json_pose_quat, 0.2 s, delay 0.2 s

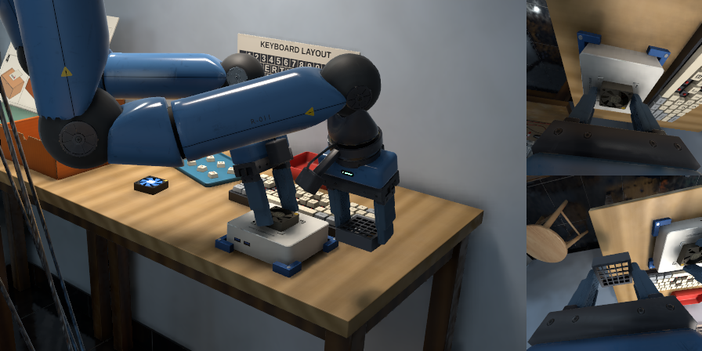R 453 -337 106, 30 10 -95, -31 95 0, 58. L 430 -160 64, 11 -34 -93, 95 31 0, 59. Base. Camera -134 -934 491, 53 77 -36, 83 -56 3
{"right": {"position": [0.453, -0.337, 0.106], "rotation": [0.157, -0.154, 0.975, 0.024], "gripper": 0.058}, "left": {"position": [0.430, -0.160, 0.064], "rotation": [0.149, 0.579, 0.794, -0.108], "gripper": 0.059}, "base": [0.000, 0.000, 0.000]}

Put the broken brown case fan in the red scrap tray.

{"right": {"gripper": 0.043}, "left": {"position": [0.431, -0.161, 0.067], "gripper": 0.035}}
